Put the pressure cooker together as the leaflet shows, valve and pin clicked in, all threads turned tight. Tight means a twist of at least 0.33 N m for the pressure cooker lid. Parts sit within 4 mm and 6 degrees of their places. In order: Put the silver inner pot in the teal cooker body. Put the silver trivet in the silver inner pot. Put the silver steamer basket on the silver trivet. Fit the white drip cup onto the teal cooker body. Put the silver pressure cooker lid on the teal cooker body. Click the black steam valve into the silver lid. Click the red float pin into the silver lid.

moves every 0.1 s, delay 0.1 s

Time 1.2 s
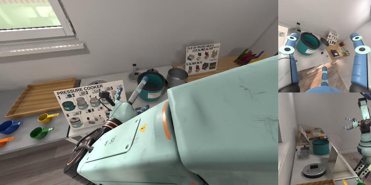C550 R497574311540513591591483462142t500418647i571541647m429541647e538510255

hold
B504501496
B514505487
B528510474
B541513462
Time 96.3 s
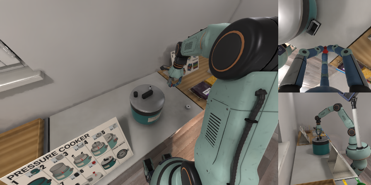C550 R556617370501600500578499563013t500488647i513508647m486508646e551522290

R453473499500491501500t500505498i493496497m506496497
R453475496500491500500t500506498
R453478493499491500500i492496496
R452484489499491501500t500506497
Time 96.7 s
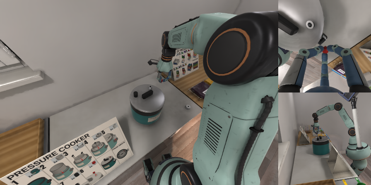C550 R535606368501600500568499573013t500488647i513508647m486508646e545520286

R455492487500491501500
R468503489500493501500
R483510493500496501500t500504498i495497498m505497498
R494508497
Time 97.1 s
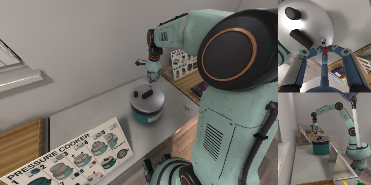C550 R519604364500600500559500580013t500488647i513508647m486508646e541519283

R499503499
hold
hold
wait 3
R502505499
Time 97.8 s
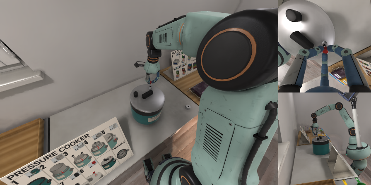C550 R518606363500600500559500581013t500488647i513509647m486508646e540519283

R504509499
R503509499
R502507499
R501507500
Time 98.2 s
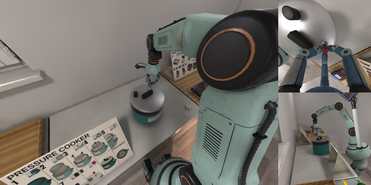C550 R519608363500600500559500581013t500488647i513509647m486508646e540519283

R500507500
R500506499
R500505499
R500504500i494495496m506496497
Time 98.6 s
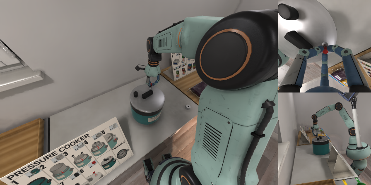C550 R519611363500600500559500581013t500488647i513509647m486508646e540519284

Rt500505498i493495496
Rt500504498i494496497m505497497
R500501500m506497497
Rm505497498
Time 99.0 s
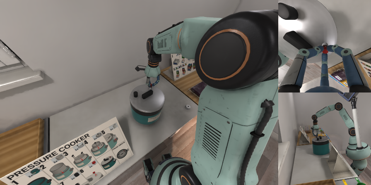C550 R519612363500600500559500581013t500488647i513508646m486508646e540520284

hold
Rt500505498m506497498
Ri493496497m507496497
Rt500509496i488493494m511493494
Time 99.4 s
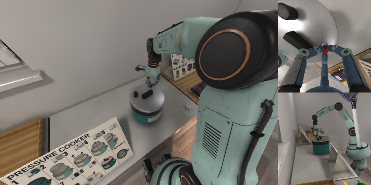C550 R519612363500600500559500581013t500488647i513508647m486508646e540520284

R500503500t500520489i475486483m524486484
R501505500t500531479i464479467m536479468
R501506500t500534474i460477460m539478461
R500508500m539478461
R500509500
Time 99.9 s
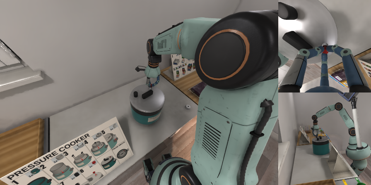C550 R519613363500600500559500581010t500490646i512507646m487507645e540520285

R501510501m539478462
hold
hold
R501507501
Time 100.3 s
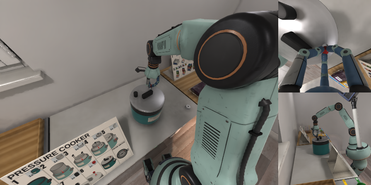C550 R519614363500600501559500581010t500490646i512507645m487507645e540520285

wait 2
R501504501t500518490i477487484m523488485
R501501501t500499500i499500500m501500500
R501501501t500498500i501501500m499501500
Rt500497500i503502500m497502500
R500501500t500492500i506504500m494504500
Rt500490499i507504500m493505500
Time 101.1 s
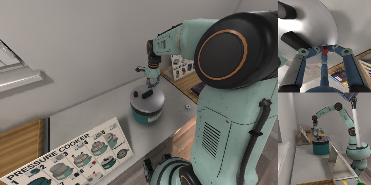C550 R519614363500600500559500581015t500487646i514508646m485508646e540520285

Rt500492500i504502501m496503501
Rt500497501i501500501m500500501
R500498500t500492501i506503501m495503501
R499490498t500481500i516509500m485509500
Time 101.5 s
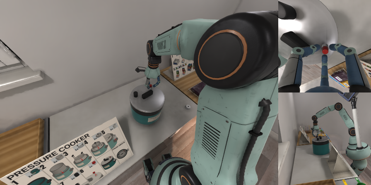C550 R519614363500600500559500581030t500478646i520512647m480512646e540520285

R498481494501500500500t500470500i526515500m474515500
R494478483504500501500t500465500i532518500m468518500
R490480471507500502500t500462500i534520500m466520500
R488480465508499502500t500471500i528516499m472516499
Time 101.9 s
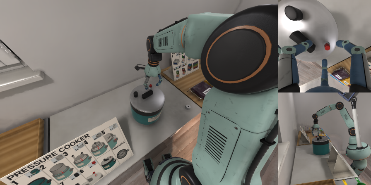C550 R517606358499600504559497581097t500442648i548528648m452528648e542515274

R488480464508499502500t500482499
R488481464508500502500t500492499
R488481464508501502500
R488481465508500502500t500500499
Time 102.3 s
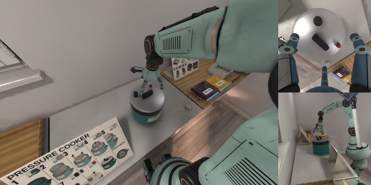C550 R513599344496599516559489580142t500418647i571541647m429541646e546510258

R488481464508500503500t500501500
R488481464508500503500
R488482465508500502500
R490485471506500502500
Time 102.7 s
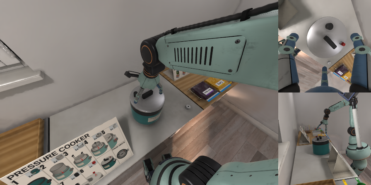C550 R507591329493595529560481578142t500418647i571541647m429541646e556508240

R492489479504500502500
R496494489502499501500
hold
R499500500
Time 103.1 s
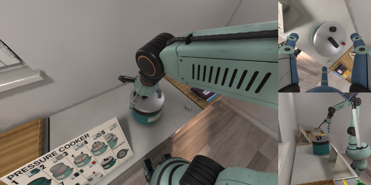C550 R504585320491593536559476577142t500418647i571541647m429541646e565510233

hold
hold
hold
hold
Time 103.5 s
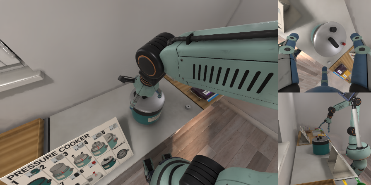C550 R504585320490593536559476577142t500418647i571541647m429541646e565510233

hold
hold
hold
hold
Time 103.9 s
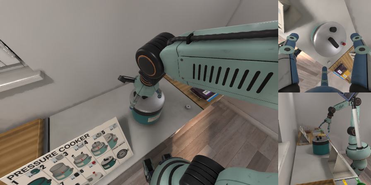C550 R504585320490593536559476577142t500418647i571541647m429541646e565510233

hold
hold
hold
hold
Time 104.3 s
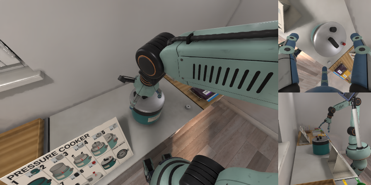C550 R504585320490593536559476577142t500418647i571541647m429541646e565510233

done
